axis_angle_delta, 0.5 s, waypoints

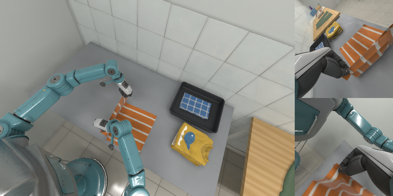R 444 63 931, -8 17 -98, -41 89 19, 0, tips 14 39 125, 19 52 126, 4 49 126. L 664 160 931, -8 18 -98, -40 89 19, 0, tips 14 -39 125, 20 -52 126, 4 -50 125. Base. Camera 465 -226 1692, 35 33 -88, 77 -63 7

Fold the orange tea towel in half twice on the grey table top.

right position: 0.5 -1.2 0.7; rotation: 0.69 0.72 -0.04 1.0; thumb: 0.3 2.2 -0.9; index: 0.1 -1.3 -0.6; middle: 0.1 -0.7 -0.4
left position: 0.6 -1.1 0.7; rotation: 0.92 0.39 0.01 1.2; thumb: 0.3 -2.1 -0.8; index: 0.0 1.4 -0.6; middle: 0.1 0.6 -0.3
base: 0.0 0.0 0.0
